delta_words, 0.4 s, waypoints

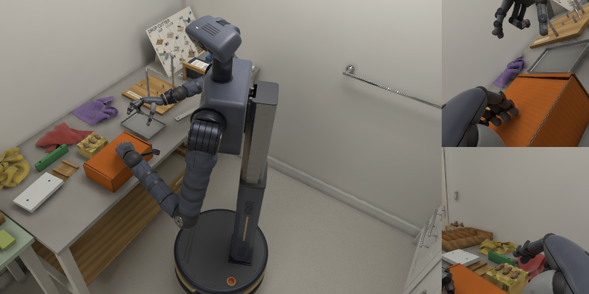R -330 1135 1325, -48 61 -63, -85 -49 17, 86, tips 15 -3 125, 23 99 126, 6 97 127, -11 44 94, -23 46 94. L -355 1225 1151, -16 94 30, 41 34 -85, 67, tips 13 -6 124, 21 -89 125, 4 -88 126, -13 -89 122, -28 -90 109. Base. Camera 1312, 3 70 71, 100 -4 0

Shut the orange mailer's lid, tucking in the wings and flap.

R right 0 open 10t499491497i501507498m500509498r501496474l502491468 L right 0 tipaway 0 close 2t500498500i500500500m501500500r500500500l500499500 B500500500
